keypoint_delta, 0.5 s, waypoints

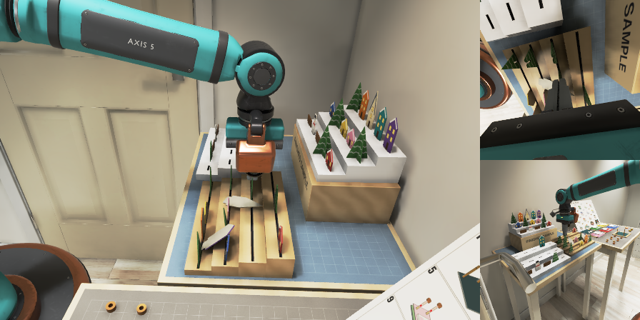R 36 380 560, 0 100 0, 100 0 -2, 1. Camera 475, 1 53 85, 100 -2 0

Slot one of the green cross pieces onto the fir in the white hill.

R500474501504500500495501500
